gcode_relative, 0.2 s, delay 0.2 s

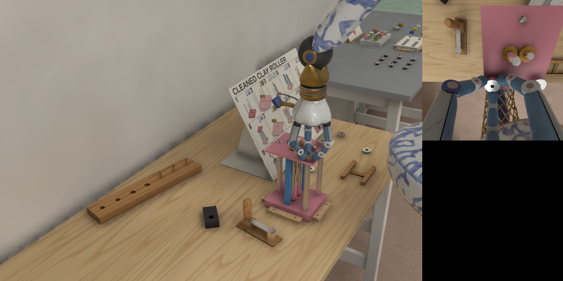R 268 310 197, -1 1 -100, -1 -100 -1, 19, tips 0 -18 145, 16 8 146, -15 9 146. Base. Camera -532 914 785, 80 -35 -48, -42 -91 -5

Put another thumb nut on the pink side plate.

G91 G1 X0.4 Y0.6 Z-1.3 A0.0 B-0.1 C1.8 S5.3
M100 (thumb) 0.0 -9.2 4.5
M100 (index) 11.3 5.9 6.6
M100 (middle) -8.8 7.3 6.4
